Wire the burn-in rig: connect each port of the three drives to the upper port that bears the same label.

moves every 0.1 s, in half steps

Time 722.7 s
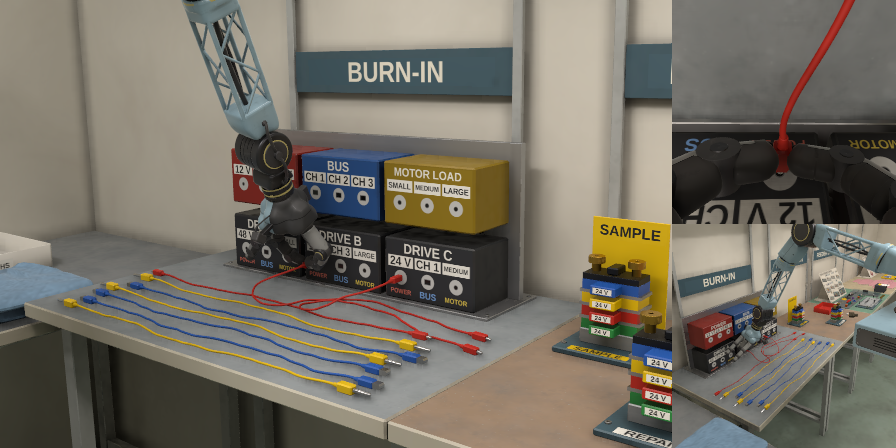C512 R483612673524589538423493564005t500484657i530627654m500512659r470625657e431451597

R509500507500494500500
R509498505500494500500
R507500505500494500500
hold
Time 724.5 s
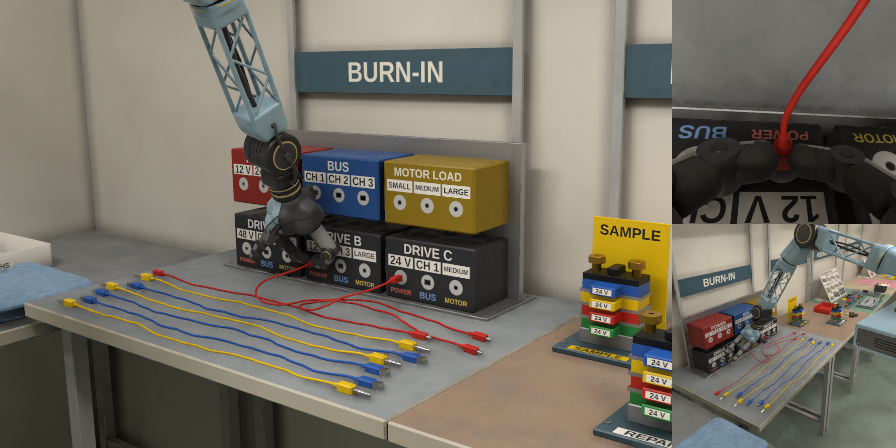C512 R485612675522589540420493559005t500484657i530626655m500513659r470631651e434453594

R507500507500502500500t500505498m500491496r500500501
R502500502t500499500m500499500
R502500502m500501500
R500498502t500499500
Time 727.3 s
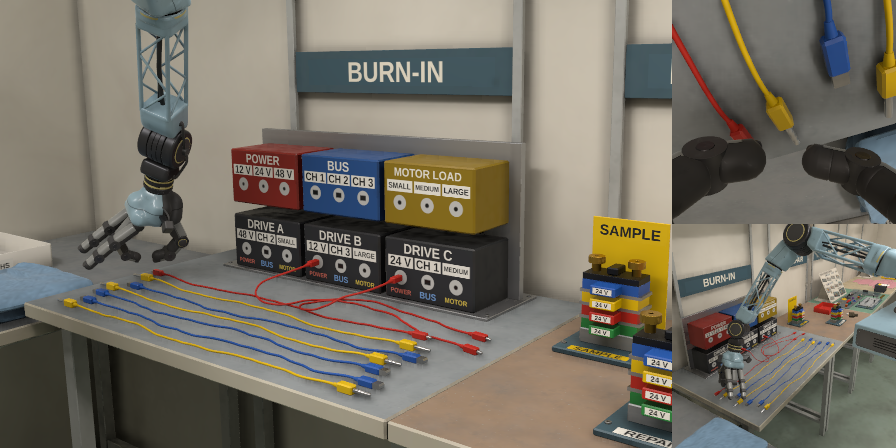C512 R396613695473592528411488456023t500476658i530625657m500522660r470625657e423455607

R500500500
hold
R500500500500498500500t500501500m500499500
R500498500500492500500t500502499i500499501m500497499r500499501
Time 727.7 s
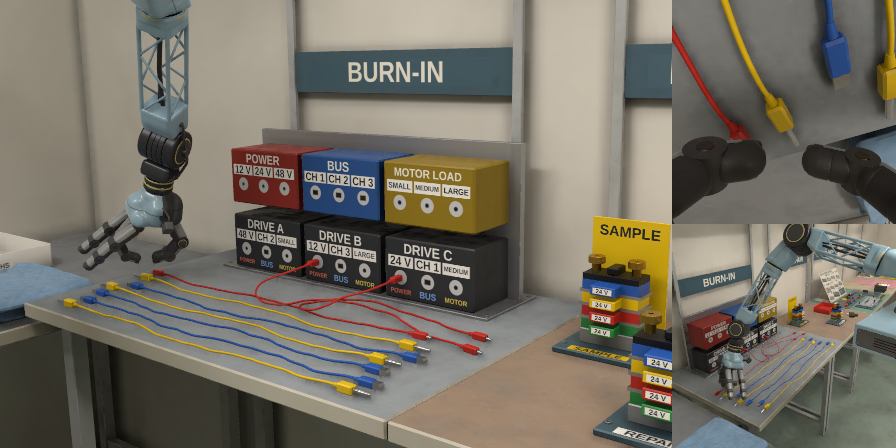C512 R396613695473592528411488455023t500476658i530625657m500522660r470625657e424456607

R502498500500488500500t500501500i500500501m500499500r500499500
R504498499500482500500t500502499i500499501m500497499r500499501
R506498497502474498500t500501500i500500499m500500501r500501499
R504498497502470498500
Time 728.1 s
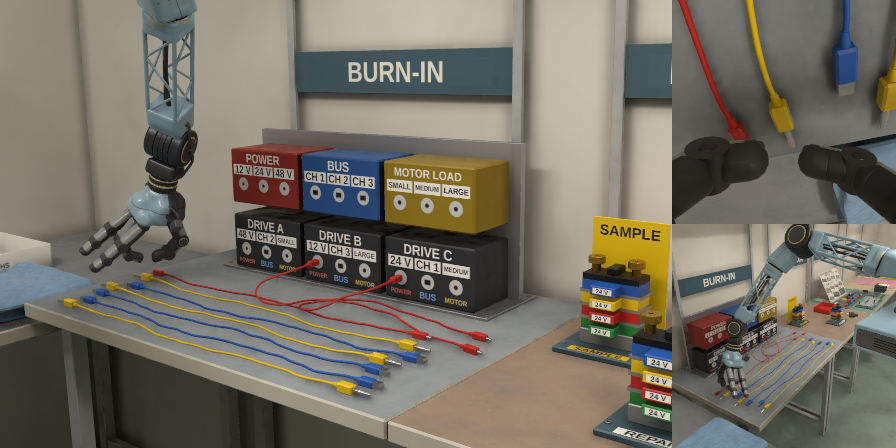C512 R396613695470592524420489441019t500478658i530621660m500520660r470625657e426458605

R502500498502468498500i500504496
R502500500502468500500i500503497
R504500499500470500500i500503497
R504500499500474500500i500503497
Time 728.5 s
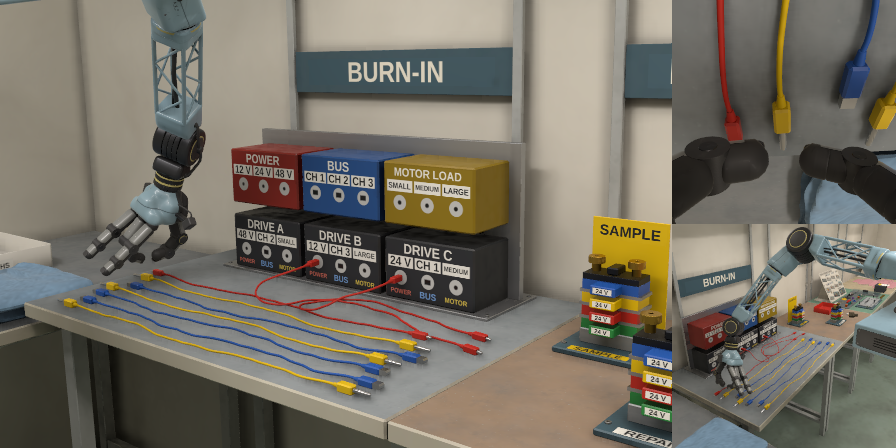C512 R397613695466592518434490425019t500478658i530620661m500520660r470625657e429463603

R502500498500478498500i500503497
R500500500502484498500i500503497
R500500498502486500500
R502500498i500503497
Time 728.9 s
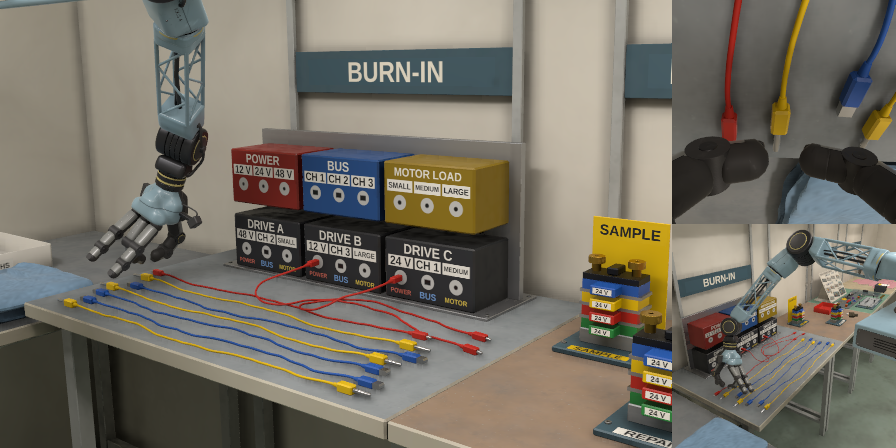C512 R397613694464592515444491418019t500478658i530618663m500520660r470625657e430466603

Ri500503497
hold
hold
R500512500
R500524500i500506495
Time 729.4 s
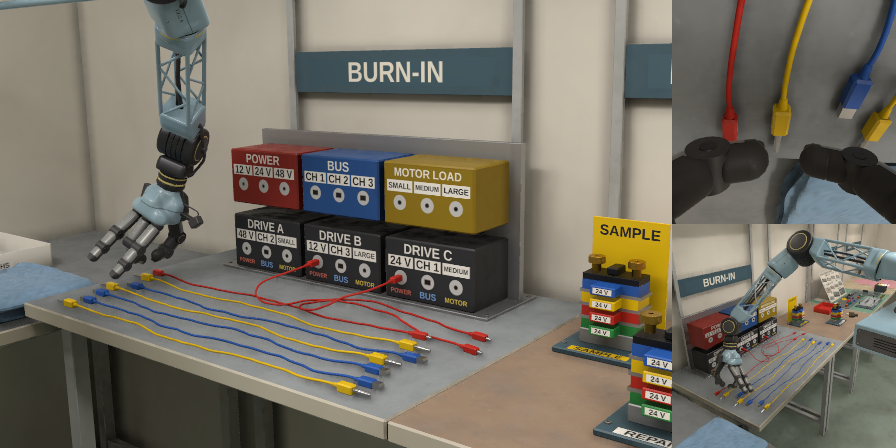C512 R397613694464592515444491418019t500478658i530616665m500520660r470625657e431467603

R498532500
R498532500
R500528498i500505496
R500522498i500505496
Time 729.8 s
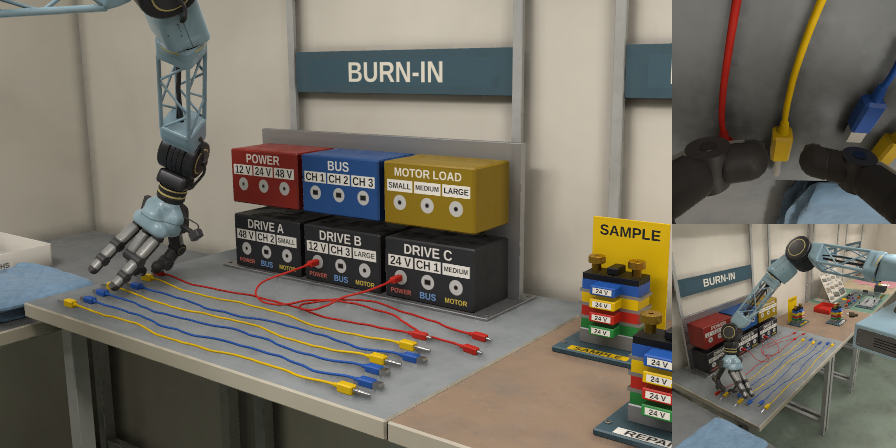C512 R397620694464592514444491418019t500478658i530619662m500520660r470625657e430472604

R497512494i500505496
R492506489i500504496
R490502485
R490502485t500499500
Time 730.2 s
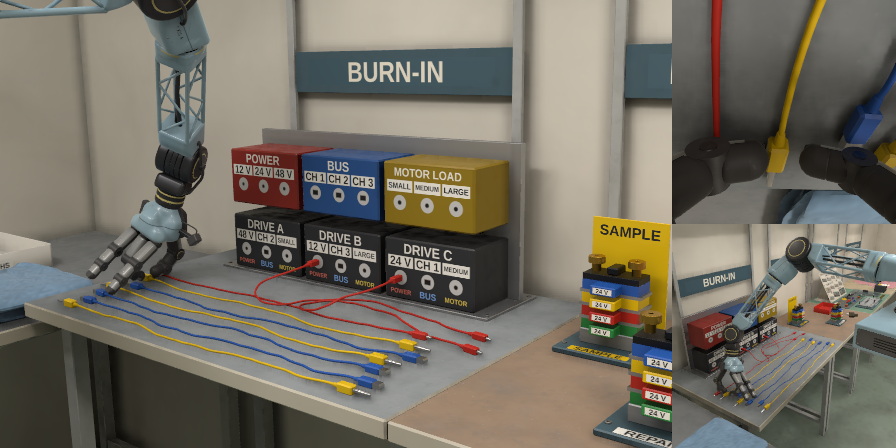C512 R396621693464592515444492418019t500478658i530623658m500520660r470625657e431473604

R490502485
R490500487
R495500491
hold
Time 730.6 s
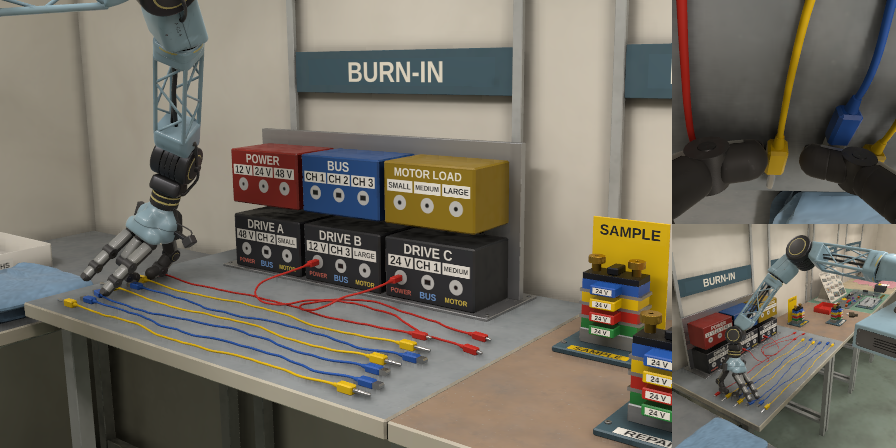C512 R394622690464592515444491418020t500477658i530624657m500520660r470625657e431471603

R502500502
R503500508
R503502506
R500504502
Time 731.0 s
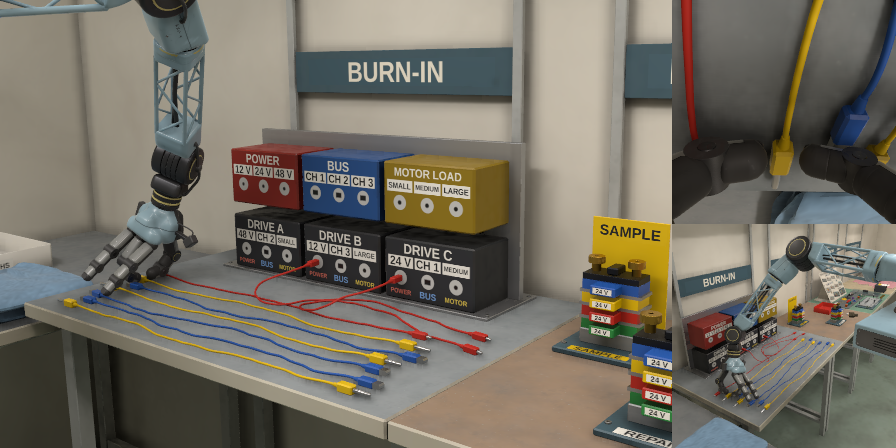C512 R394622691464592515444491418020t500477658i530624657m500520660r470625657e431472603

R502506500
R500506500
R500506500t500501500
hold
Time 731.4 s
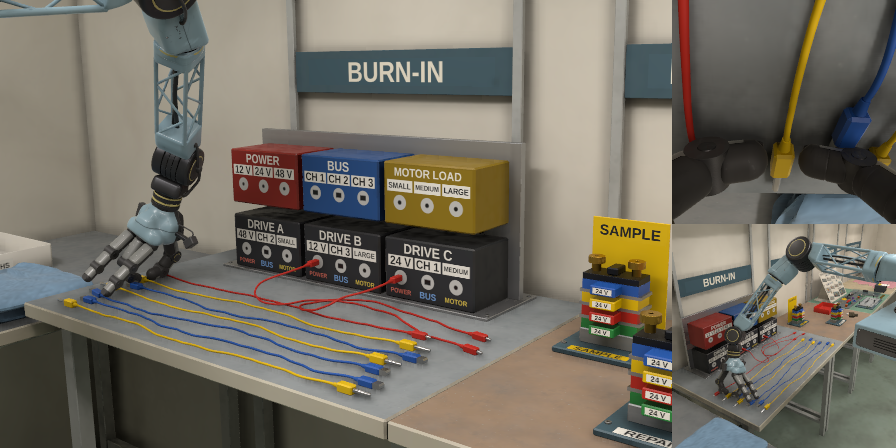C512 R394622691464592515444491418019t500477658i530625657m500520660r470625657e431472603

hold
hold
Rt500500501m500502501
Rt500499501
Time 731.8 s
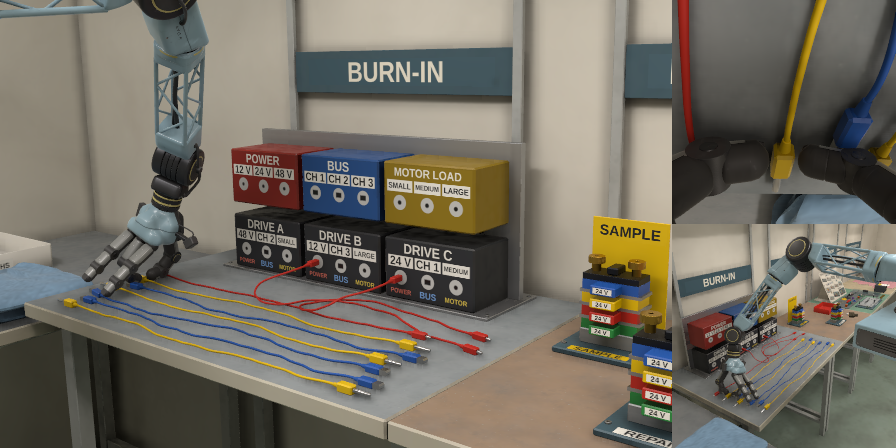C512 R395622691464592514444491418018t500478657i530625657m500519660r470625657e431473604

hold
Rm500502501
Rt500502501m500499501
Rt500505500m500496500
hold
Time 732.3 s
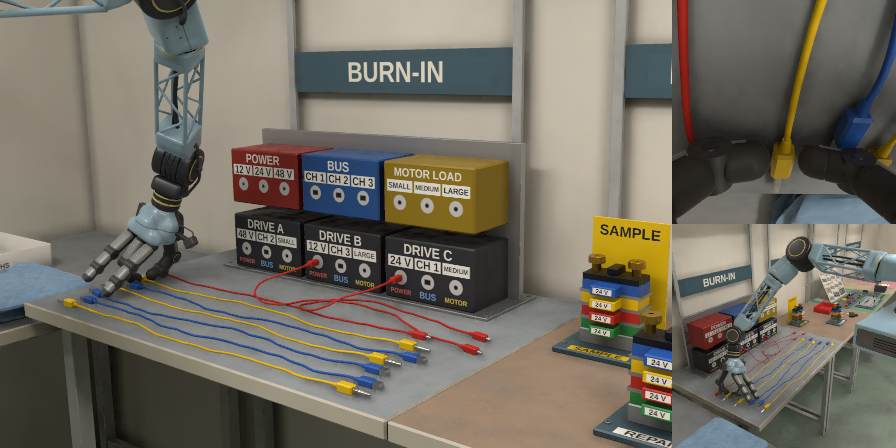C512 R395622691464592515444491418017t500479658i530625657m500519660r470625657e431472604

Rt500504500m500495500
Rt500499500m500499500
Rt500506496i500496504m500488494r500495504
Rt500514492i500493506m500477486r500493506
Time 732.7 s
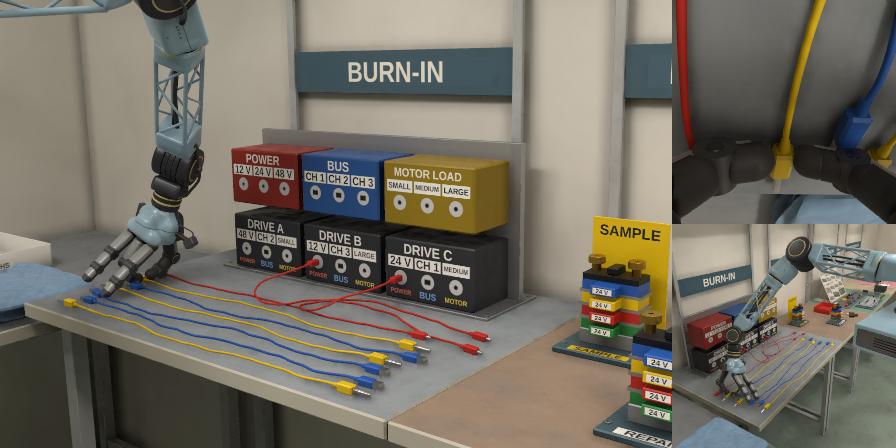C512 R394623691464592514444491418010t500482657i530625657m500515659r470624657e431473604

Rt500518489m500472481r500493506
Ri500493506m500473483r500492506
Ri500492506r500492506
Rt500518490r500492506
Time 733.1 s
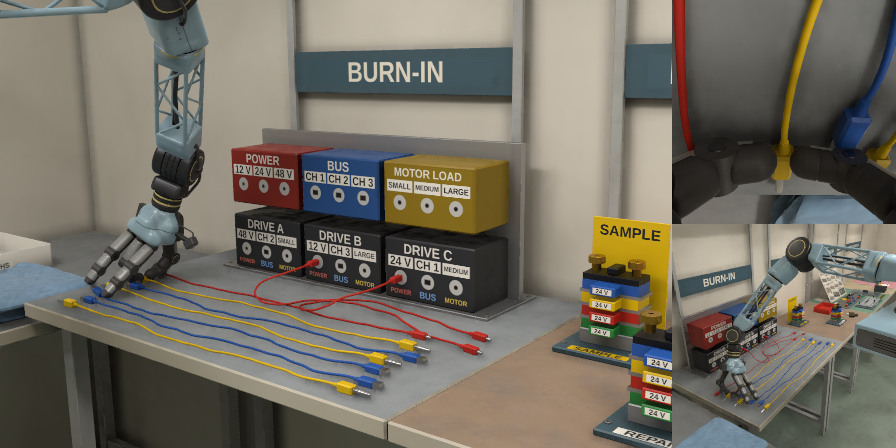C512 R394623691464592514444490418007t500483657i530622660m500514659r470614665e431473604

Rt500518489i500492506m500473482r500492505
Rm500472482r500492505
Rt500518489i500492506r500492505
Rr500492505
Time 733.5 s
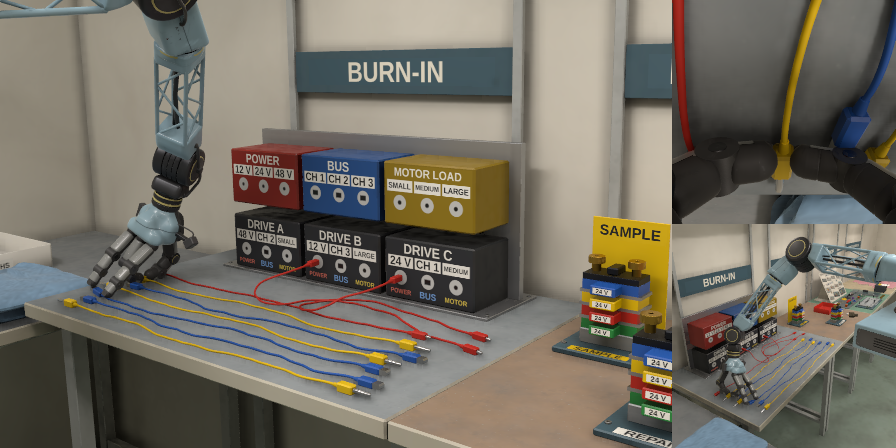C512 R394623691464592513444490418007t500483657i530621660m500514659r470606671e431473604

Ri500506495r500515489
Rr500517488
Rr500517488
Rr500515487
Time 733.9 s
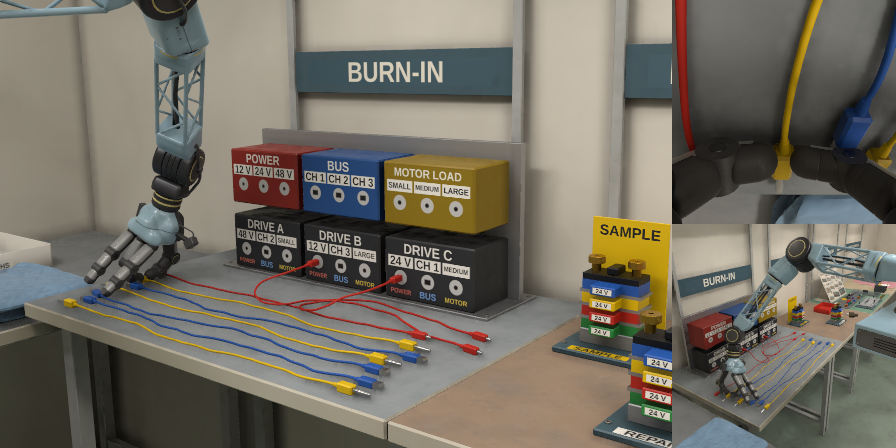C512 R395623691464592514444490418007t500483657i530626656m500514659r470618663e431473604

Rr500508493
Rr500503497
Rr500499501
hold
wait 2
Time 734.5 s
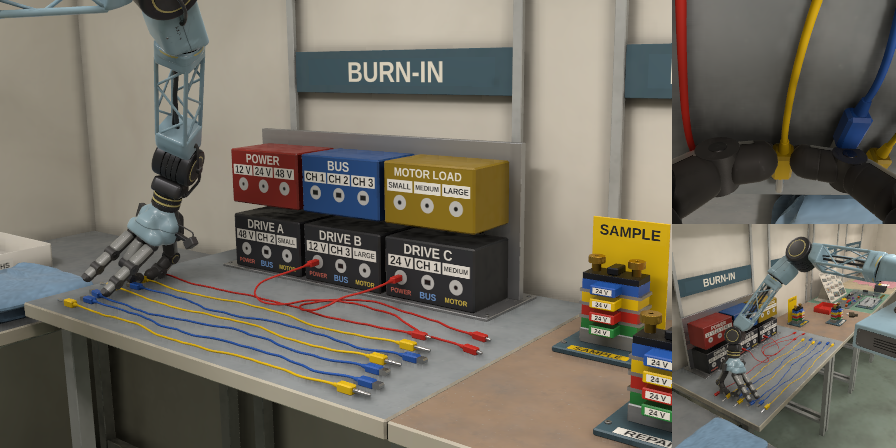C512 R394623691464592514444491418007t500483657i530627655m500514659r470626656e431473604

R504484497
R509464495500504498500
R528444486500514498500
R545438474500522500500
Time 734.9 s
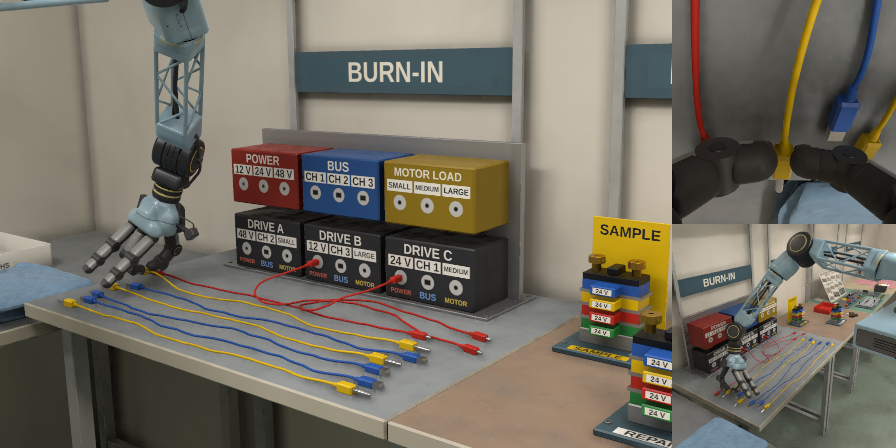C512 R396618690465593515442491419007t500483657i530627655m500514659r470626656e431466602

R563446463500530502500
R573458458500534502500
R577470457500536500500
R579476457500538500500
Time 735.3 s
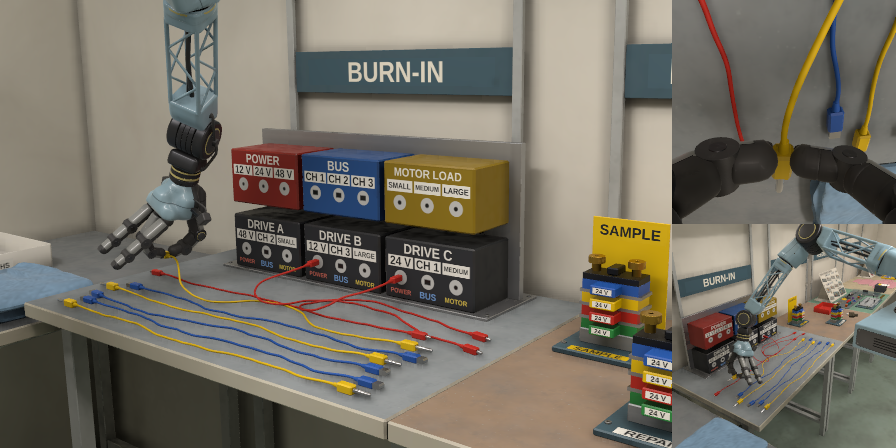C512 R411607682470592524423491436007t500483657i530627655m500514659r470626656e437454591

R579484455500538500500
R579488455500536500500
R577492457500536500500
R577492457502538500500
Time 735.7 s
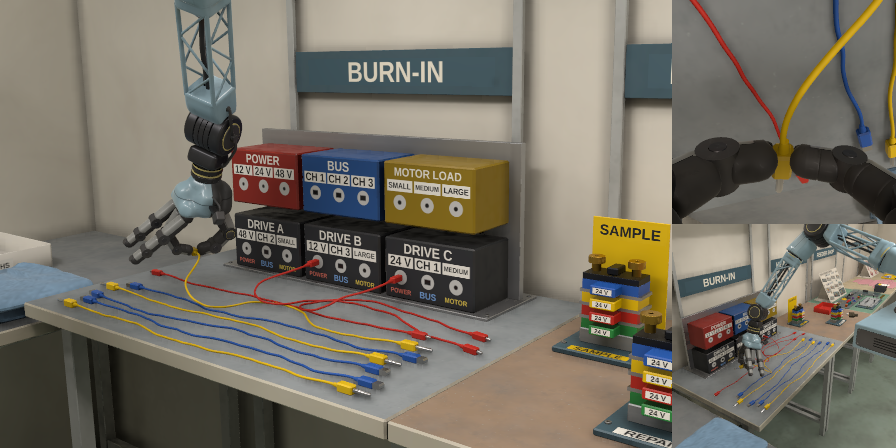C512 R428604673477592531409491459007t500483657i530627655m500514659r470626656e441448581

R577496457502538498500
R577498455500538498500
R577498459500538498500
R577500457500538500500
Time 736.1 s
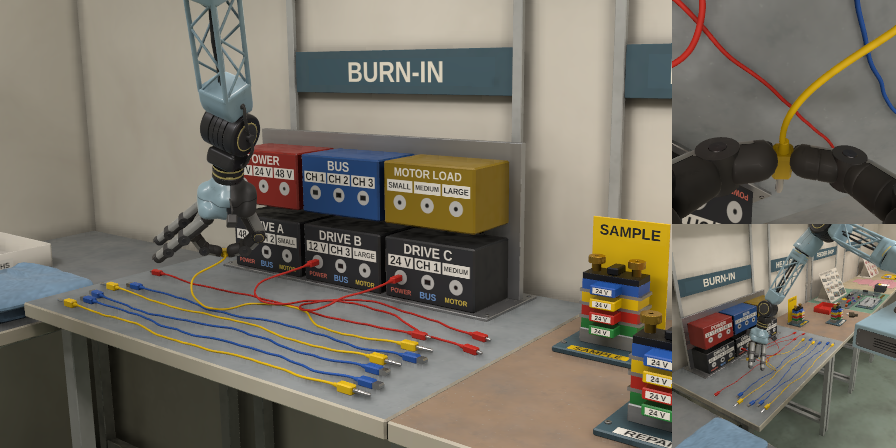C512 R444604665488592536401492486007t500483657i530627655m500514659r470626656e443443575

R577502455500536500500
R577502457500536500500
R577502459500538498500
R577504459500538498500
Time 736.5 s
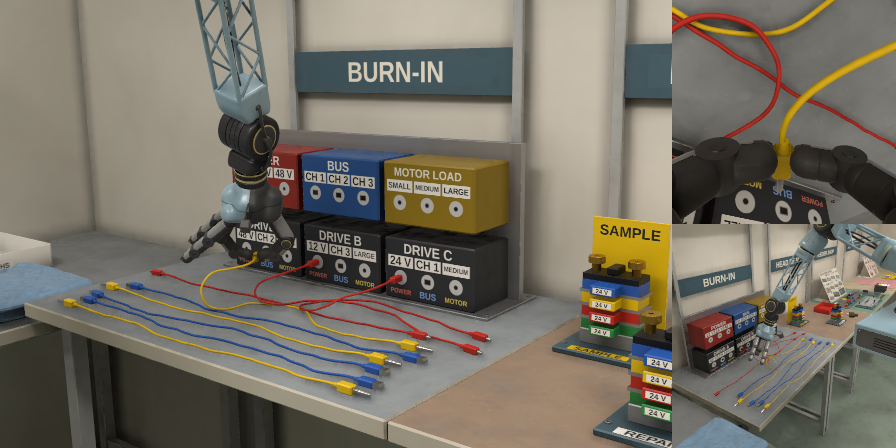C512 R458604657496592538401492509007t500483657i530627655m500514659r470626656e444441570

R577506459500538498500
R577510457500538498500
R577512459500538498500
R575516459500538500500
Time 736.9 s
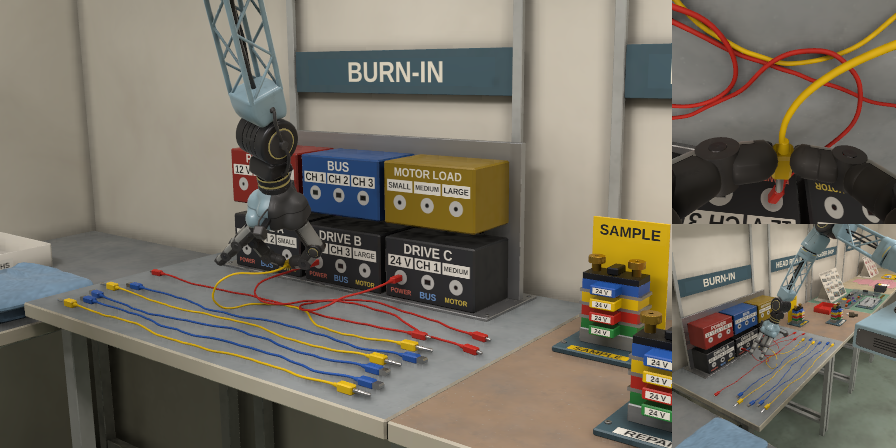C512 R476606647508592538408493539007t500483657i530627655m500514659r470626656e445441569

R574520465500536500500
R573520472500532498500
R567520485500526498500
R557518500500520498500
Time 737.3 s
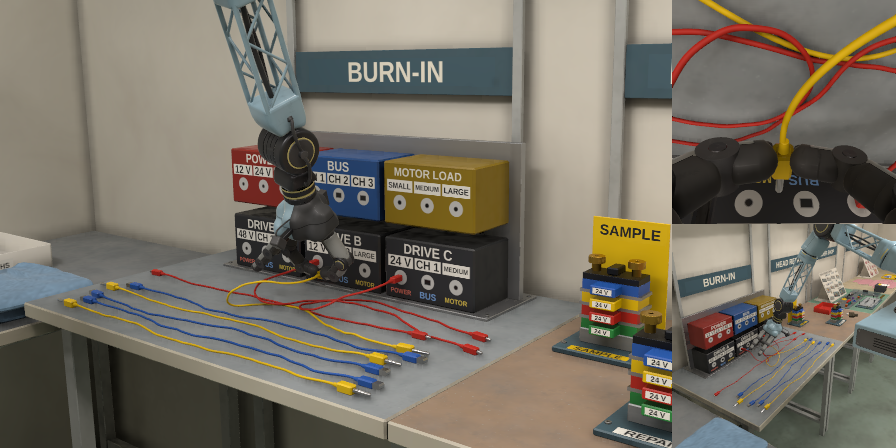C512 R492610641517592535420492559007t500483657i530627655m500514659r470626656e446445570

R544516510500512498500
R530510516500506498500
R516504510
hold
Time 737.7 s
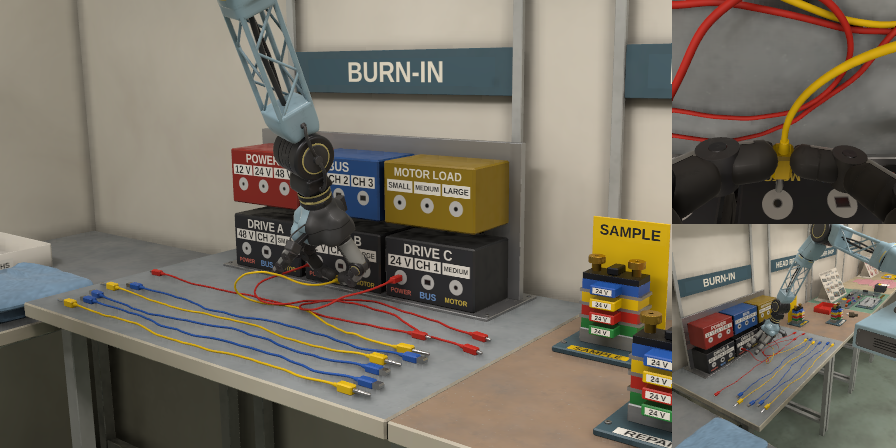C512 R499613644519592533423493564007t500483657i530627655m500514659r470626656e446450573

hold
R498500500
hold
hold
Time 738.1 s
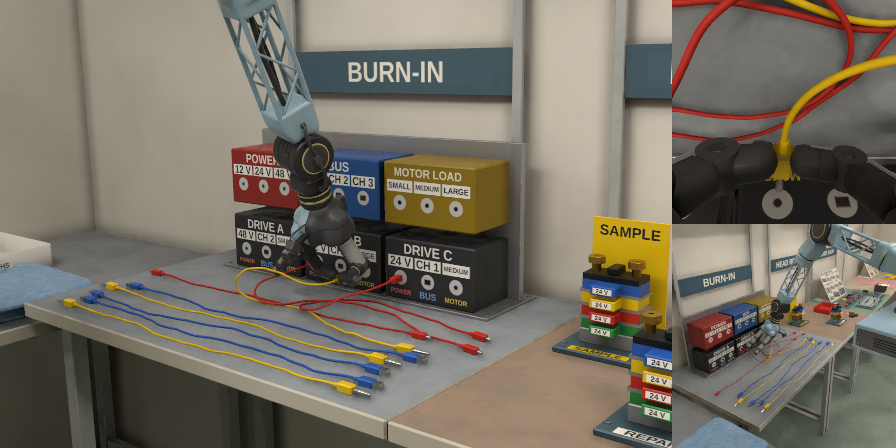C512 R499613644519592533423493564007t500483657i530627655m500514659r470626656e446450574

R505498507
R510498515
R515500518e494508517
R514500516e494508517
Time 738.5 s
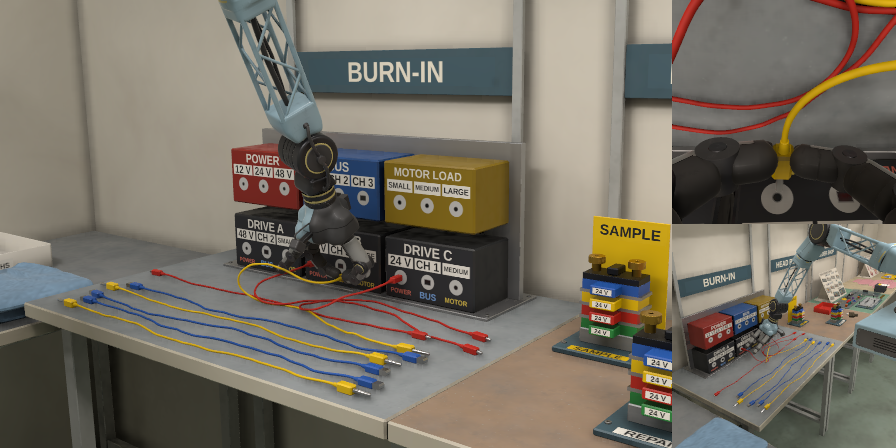C512 R500613646519592533423493563007t500483657i530627655m500514659r470626656e445451575

R514500516e497510510
R514500514
R514500514
R516498514500498500500
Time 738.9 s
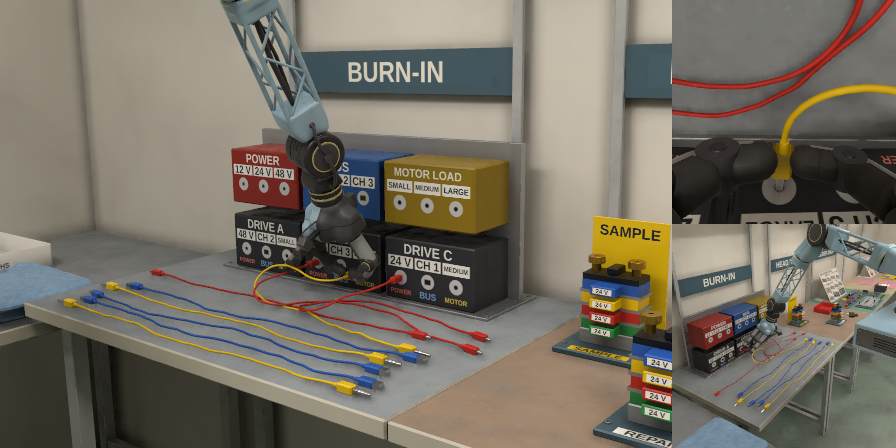C512 R504613650519592533423493563007t500483657i530627655m500514659r470626656e445453577

R514500514500496500500
R514500512500496500500
R510498511
hold
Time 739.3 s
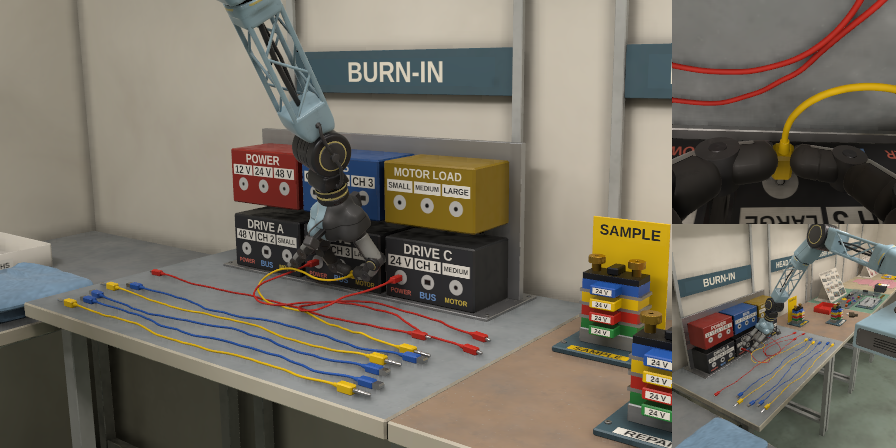C512 R505613651518592534422493562007t500484657i530627655m500514659r470626656e445455577

R503500504
hold
Rt500498501i500498502m500492497r500499501
R500500502t500494501m500506501
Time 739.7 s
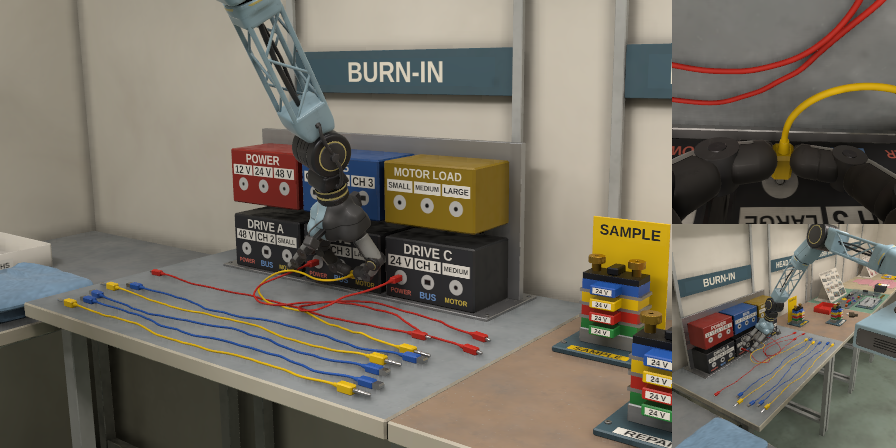C512 R506613652518592534422493562008t500483657i530626655m500514659r470626656e445455577

R500500498t500494501m500507501
R495500493497498505500t500495500m500508501
R490502487493496509500t500498500m500503501
R488502488493496509500t500501500m500499500
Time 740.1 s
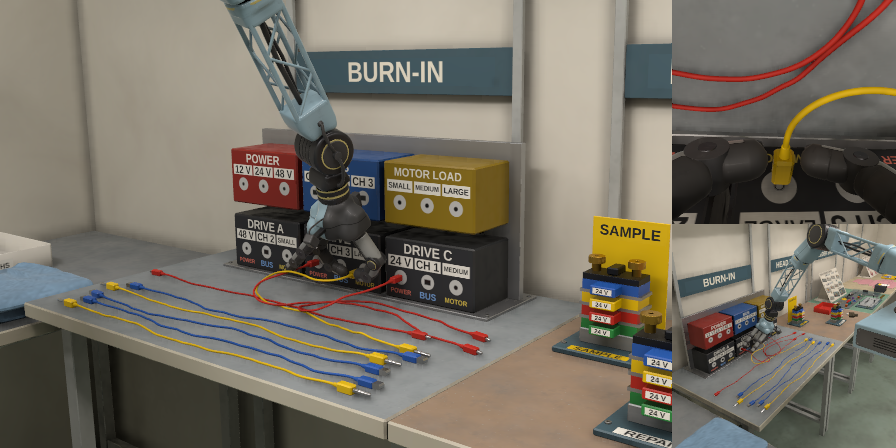C512 R504613650515594531421492561021t500477658i530625657m500521660r470625657e445455577

R488506489495498507500
R493506493497498505500
hold
hold
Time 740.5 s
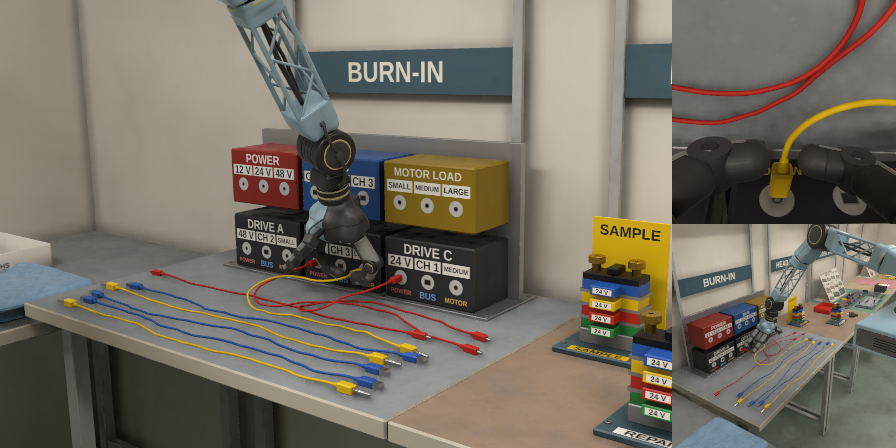C512 R503614649512595530420491560017t500479658i530625657m500519660r470625657e446456577

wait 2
Rt500501500m500499500
Rt500504500m500495500
Rt500505500
Rm500495500
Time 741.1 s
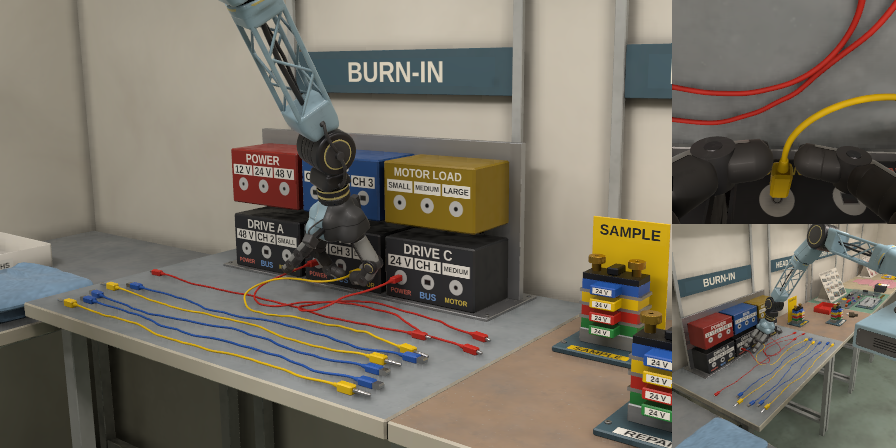C512 R503614649512595530420491560011t500481658i530625657m500516660r470625657e446456577

Rt500504500m500495500
Rt500504500m500495500
Rt500504500m500495500
Rt500504500m500499500
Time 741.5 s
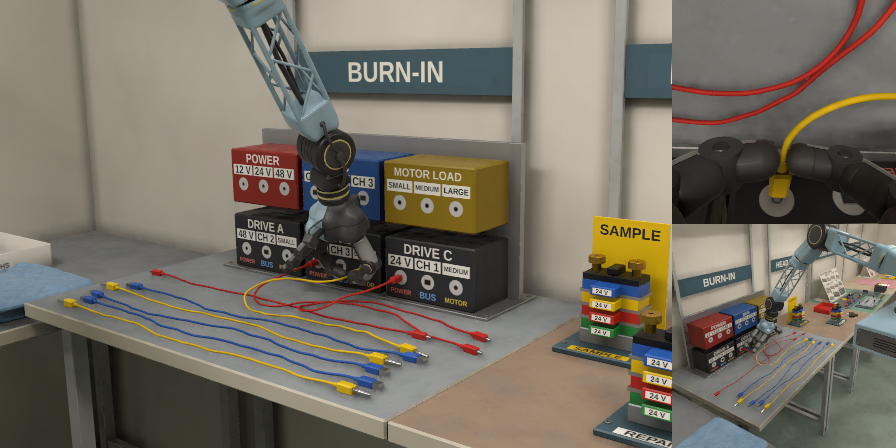C512 R503614649512595530420491560003t500485658i530625657m500512660r470625657e446456577

Rt500502498m500496498
Rt500509494i500497503m500484491r500497503
Rt500515489i500493506m500474482r500493506
Rt500518487i500491508m500471478r500491508
